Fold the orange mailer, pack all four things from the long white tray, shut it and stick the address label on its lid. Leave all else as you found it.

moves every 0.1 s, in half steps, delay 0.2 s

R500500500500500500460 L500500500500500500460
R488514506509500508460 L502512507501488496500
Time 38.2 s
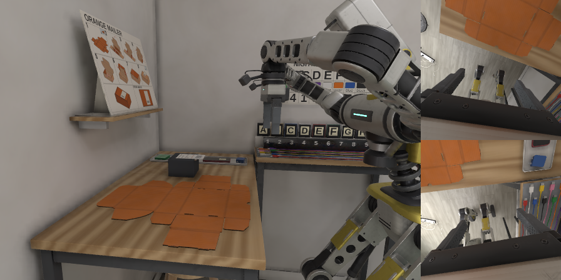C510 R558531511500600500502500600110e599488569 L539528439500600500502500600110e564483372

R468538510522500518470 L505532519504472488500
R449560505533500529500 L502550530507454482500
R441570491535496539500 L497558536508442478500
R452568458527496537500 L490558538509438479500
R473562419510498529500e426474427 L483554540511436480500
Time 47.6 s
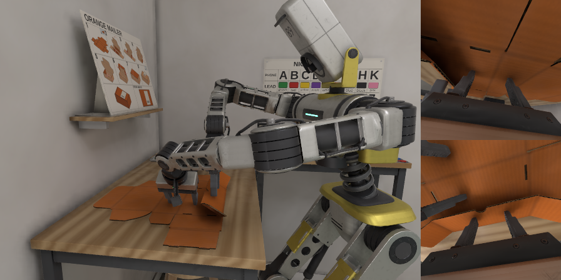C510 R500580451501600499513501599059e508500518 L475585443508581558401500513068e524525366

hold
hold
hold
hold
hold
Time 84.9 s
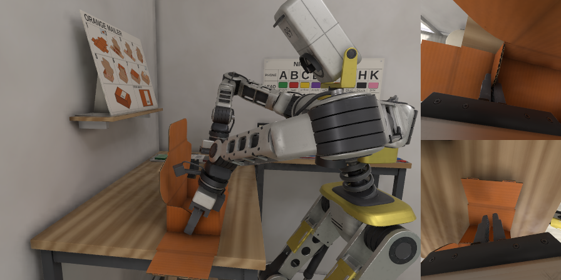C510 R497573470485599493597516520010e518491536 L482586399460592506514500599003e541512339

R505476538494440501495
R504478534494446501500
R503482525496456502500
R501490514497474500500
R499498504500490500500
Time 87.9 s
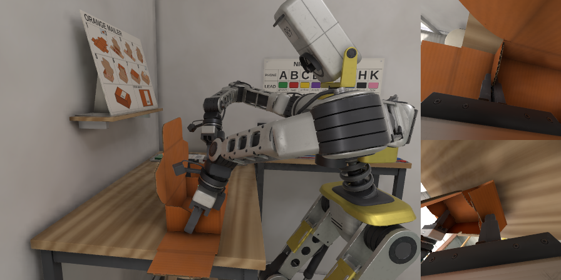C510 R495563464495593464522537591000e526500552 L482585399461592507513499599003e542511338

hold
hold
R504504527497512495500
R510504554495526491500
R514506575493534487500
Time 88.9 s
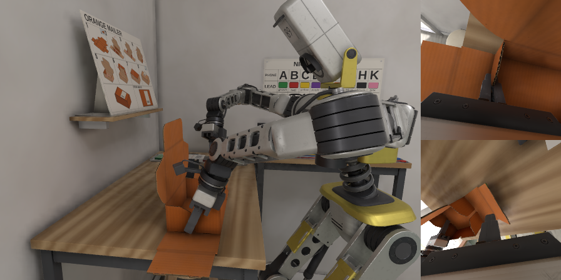C510 R498564482495592461545537581000e537503562 L482585399460592505513500599003e541511339

R504516534
R501506511
R500502500
hold
R498500496503498500540e494488498
R497494482512490502540
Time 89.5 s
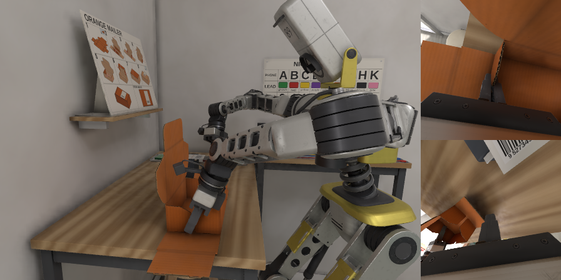C510 R499569492494591460549538579000e548510570 L482585399460592505513500599003e541511339

R493486464524480502540
R492486450536470503540
R490490443540464504540
R489512440542462503530
R490536443537464499500e414470384
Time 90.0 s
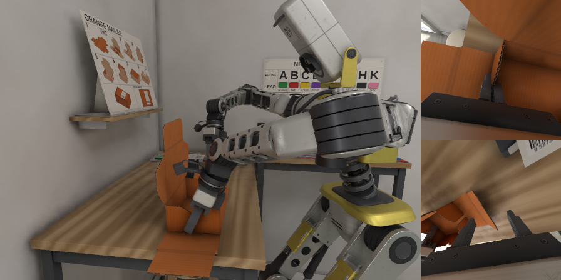C510 R498567486497597475537524589080e535502561 L482585399460592505513500599003e541511339

R493558461524478499500
R497568482508492499500
R501566496
R500554497
R497532485
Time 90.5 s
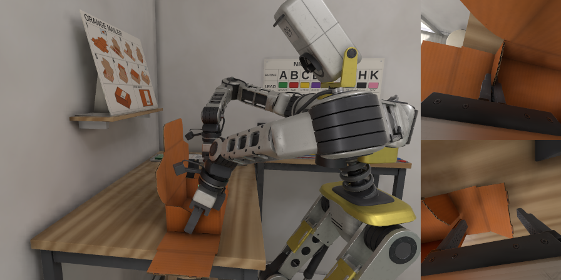C510 R496577474500600501514499599110e517498538 L482585399460592505513500599003e541511339

R494510472
R495492465
R496482466
R496474471
R496470473500500500490
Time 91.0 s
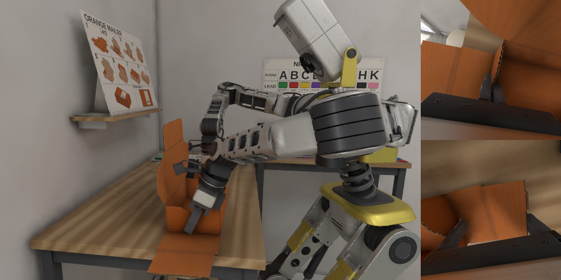C510 R496584469501600500514500599110e513501533 L482585399460592505513500599003e541511339

R496472476500500500490e498480480
R498476477500500500473
R496482479
R497488482500500500483
R495492483
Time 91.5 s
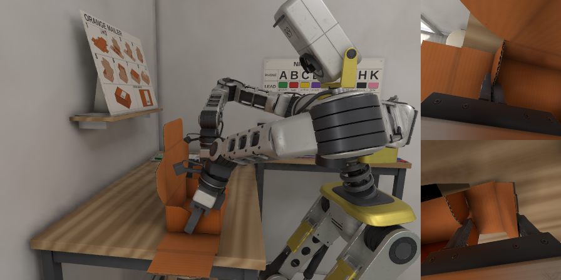C510 R495577462500600500514500599074e512497528 L482585399460592505513500599003e541511339

R497492482499500502489
R496484476
R496476471497500500505
R495478462
R494488457
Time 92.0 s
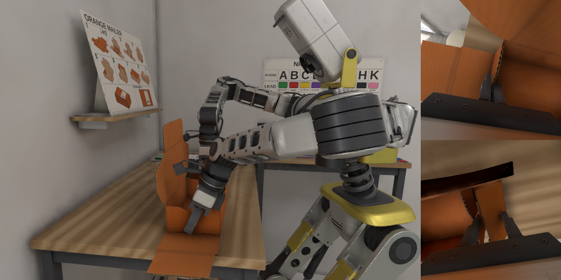C510 R494574458500600501514499599047e511496524 L482585399460592505513500599003e542511338

R492496455500500500500
R493498461
R496500476
hold
hold
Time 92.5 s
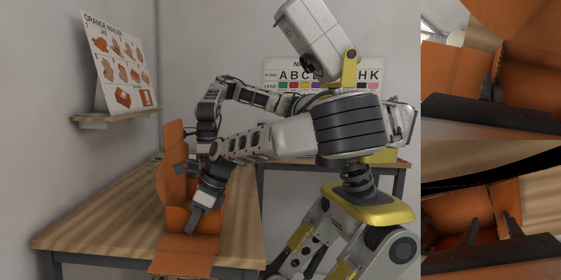C510 R492570448500600501514499599053e509496515 L482585399460592505513500599003e542511339

hold
R503502513
R504500529
R506500546497500500500
R507500555496500502500
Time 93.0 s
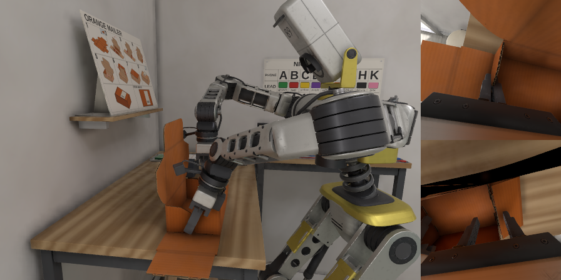C510 R493570448500600501514499599053e509496515 L482585398460591505513500599003e542511338

R507500558494500501500e521496566
R507502555490500500497e524500569
R506506553489500501500e527508571
R507510552489500501497e528514567
R508510545489500501500e529514560
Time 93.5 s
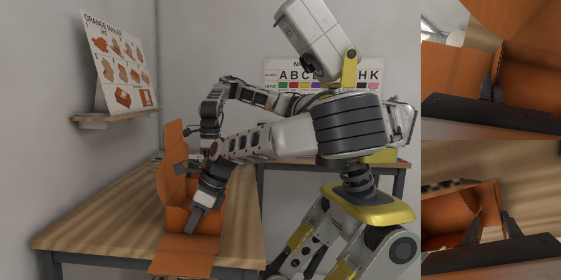C510 R495570462499600494514506599050e514495530 L482585399460592505513500599003e542511339

R505510535489500501500
R504506521
hold
hold
hold
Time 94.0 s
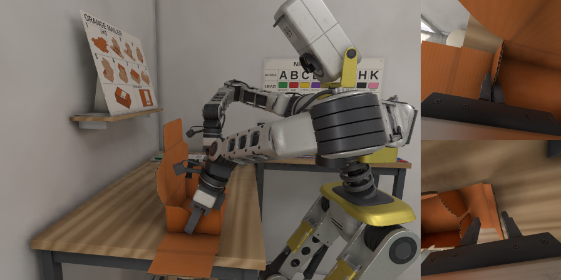C510 R496572472498599486514514598047e520499545 L482585399460592505513500599003e541511339

R497522500511500499515
R496544499523500498500
R496554492521500496500
R497548485513502497500
R498536477506500499500
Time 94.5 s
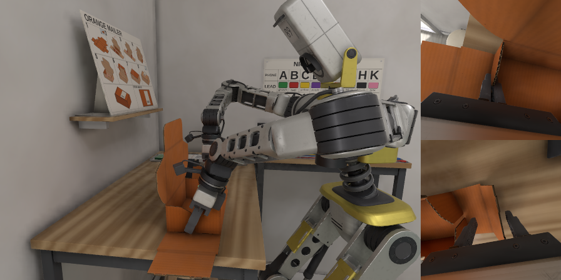C510 R496578471499600496514504599062e517499540 L482585399460592505513500599003e541511339

R496522471
R494510467
R494502469
R498488477
R497474485500500500497
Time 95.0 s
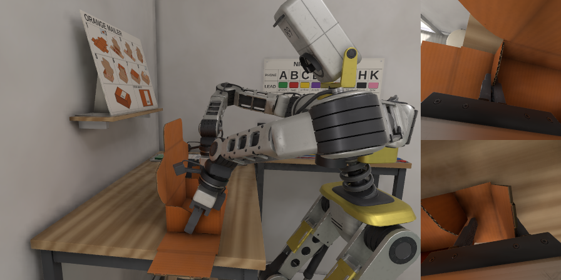C510 R494585464500600500514500599063e511503530 L482585399460592505513500599003e541511339

R497468487500500500490
R499470486500500500505e502478488
R497474482500500500509
R496476479
R496478476
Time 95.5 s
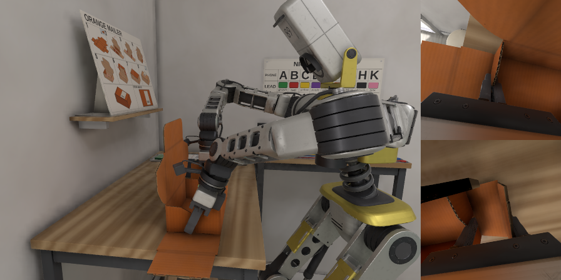C510 R494578460500600500514500599065e511500526 L482585399460592505513500599003e542511339

R496480473497500500497
R495480468
R495482462
R494486459
R493492461
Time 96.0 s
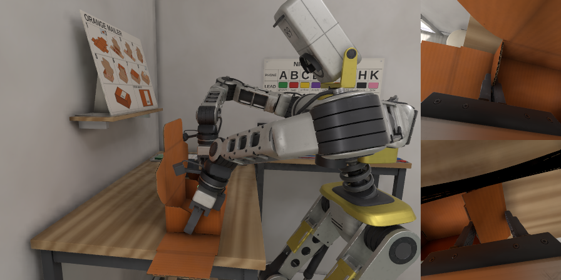C510 R493573455501600501514499599061e510497521 L482585398460592505513500599003e542511338

R493500461
R492506462496500502490
R493510474496500502497
R494514488494500501490
hold
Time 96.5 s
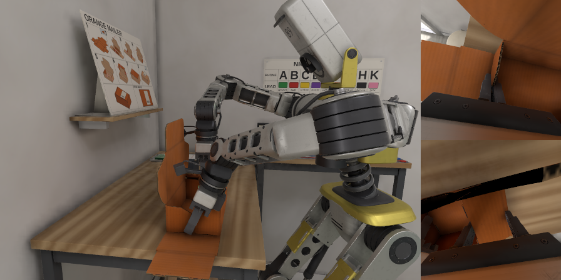C510 R492569446500600503514497599061e509496513 L482585398459591505513500599003e542512338

R497518497
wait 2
R495506496489500501500
R493494492480500502519
R491486482465502505500
R493480474451502507529
